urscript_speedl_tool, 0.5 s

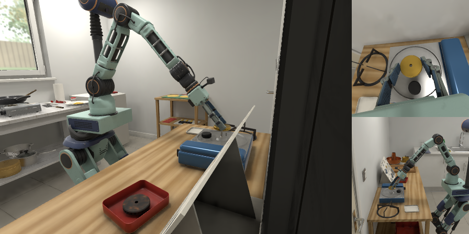R 189 220 777, 62 77 -16, -26 1 -97, 69. Base. Camera 354, 0 24 97, 100 2 0

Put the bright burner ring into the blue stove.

speedl(in_tool([-0.021, 0.001, 0.026, 0.00, 0.00, 0.00]), a=5)
rq_move(145)
set_base([0.000, 0.000, 0.000])
